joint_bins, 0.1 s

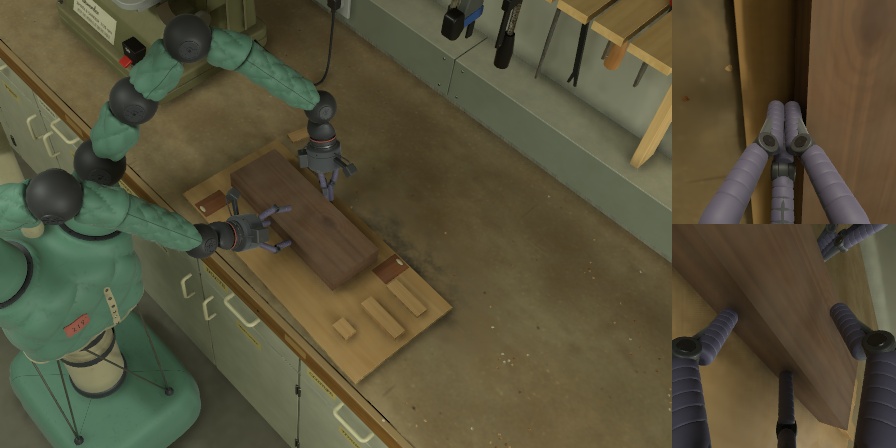R joints -50 46 23 88 122 25 -68, 372 436 61, 8 87 -48, -4 48 88, 84. L joints 56 16 0 101 15 46 138, 375 587 44, 33 -17 -93, 38 -88 29, 2. Torso joints 186. Camera 1217 -285 1605, -40 43 -81, 69 72 5

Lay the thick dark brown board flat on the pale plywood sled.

128 129 128 128 128 128 128 201 128 129 128 128 128 128 128 0 128
